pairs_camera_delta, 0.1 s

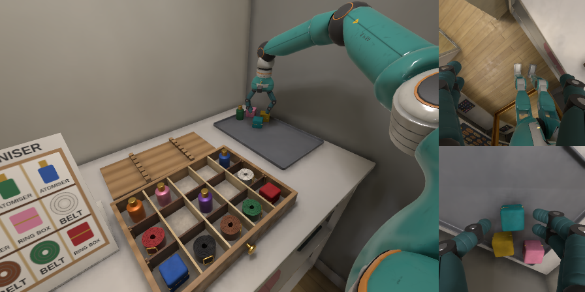R 175 -160 875, -1 81 58, -96 -17 22, 55, tips 0 -37 145, 12 35 146, -12 36 146. L -165 306 27, 1 81 58, 7 -58 81, 126, tips 0 75 145, 12 -74 147, -12 -74 147. Base. Camera 1323, -2 -81 -58

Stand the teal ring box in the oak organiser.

R: position x=+4 y=-12 z=+16 rotation rx=+0.5 ry=+0.0 rz=-0.1 grip=+1 thumb thumb_x=+0 thumb_y=+0 thumb_z=+0 index index_x=+0 index_y=+1 index_z=+0 middle middle_x=+0 middle_y=+0 middle_z=+0 | L: position x=+0 y=+0 z=+0 | base forward=+0 left=+0 turn_left=+0.0
